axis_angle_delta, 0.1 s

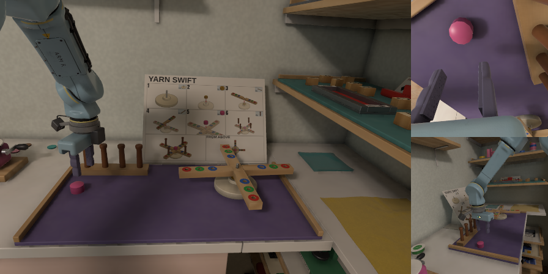R 550 -62 88, 0 1 -100, 97 -25 -1, 45. Camera -78 -294 418, 92 -9 -38, -8 -100 5

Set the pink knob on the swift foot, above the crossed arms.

position: 0.3 1.5 -1.3; rotation: -0.67 -0.23 0.71 1.0
